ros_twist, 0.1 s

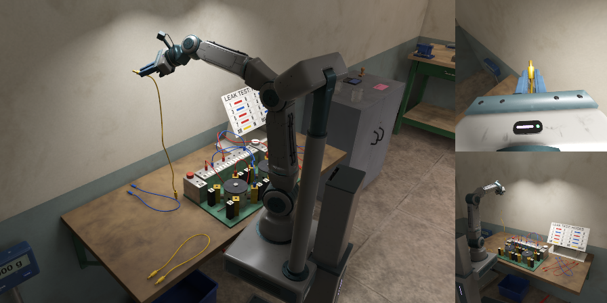R 633 40 642, 83 31 -46, 46 -84 27, 12. Base. Camera -320 988 1094, 45 -73 -52, -85 -53 1

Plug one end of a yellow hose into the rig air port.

twist: {linear: {x: 0.000, y: 0.000, z: 0.000}, angular: {x: 0.00, y: 0.00, z: 0.00}}
gripper: {position: 0.000}
cmd_vel: {linear: {x: 0.000, y: 0.000}, angular: {z: 0.00}}
